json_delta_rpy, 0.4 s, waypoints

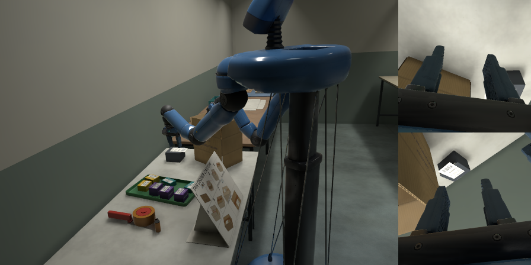R 572 -107 354, 59 17 -79, -4 98 18, 45. L 667 86 232, 1 -17 -99, 97 25 -3, 55. Base. Camera -705 1139 850, 70 -64 -30, -69 -72 -7

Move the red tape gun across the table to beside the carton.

{"right": {"position": {"x": -0.3, "y": -0.6, "z": -0.1}}, "left": {"position": {"x": -27.2, "y": 136.7, "z": -53.1}, "rotation": {"roll": 6.9, "pitch": 6.8, "yaw": 23.2}}}
